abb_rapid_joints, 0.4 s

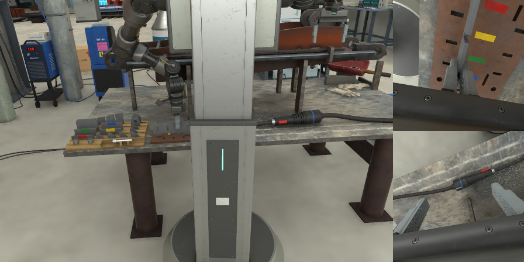R joints 141 72 -136 130 -84 13 143, 356 -462 463, 0 0 -100, 0 100 0, 110. L joints 53 32 -110 103 -55 -38 71, 320 222 69, 0 0 -100, 99 13 0, 6. Torso joints 787. Base. Camera -1046 3 678, 90 8 -42, 7 -100 -4
T_ROB_R: MoveAbsJ [140.8,72.1,-135.5,130.2,-83.9,13.0,142.9], vmax, fine, tool0;
T_ROB_R: g_MoveTo 110.0;
T_ROB_L: MoveAbsJ [53.2,32.5,-110.3,102.6,-54.8,-38.1,71.1], vmax, fine, tool0;
T_ROB_L: g_MoveTo 5.9;
Set_torso [786.9];
Set_base [0.0,0.0,0.0];

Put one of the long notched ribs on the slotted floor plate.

T_ROB_R: MoveAbsJ [140.7,72.2,-135.5,130.2,-83.9,12.9,142.9], vmax, fine, tool0;
T_ROB_L: MoveAbsJ [52.9,32.0,-110.2,102.3,-54.8,-38.3,71.1], vmax, fine, tool0;
T_ROB_L: g_MoveTo 0.4;
